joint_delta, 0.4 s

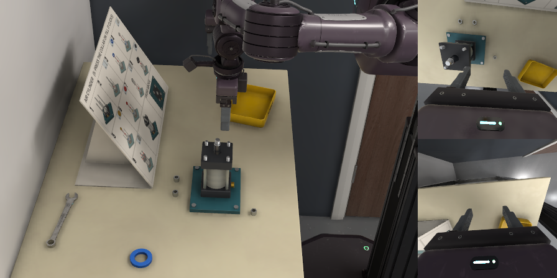R joints 98 61 -124 103 -62 -3 -140, 435 -328 946, 0 0 -100, -100 0 0, 69. L joints 103 25 -114 109 -68 5 -8, 423 72 1024, 1 0 -100, 0 -100 0, 76. Torso joints 853. Base. Camera 424 1305 1995, 2 -76 -65, -100 -4 2

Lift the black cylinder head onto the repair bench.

R505502501502495502500500 L543619452529507510401516 T496 B500500500
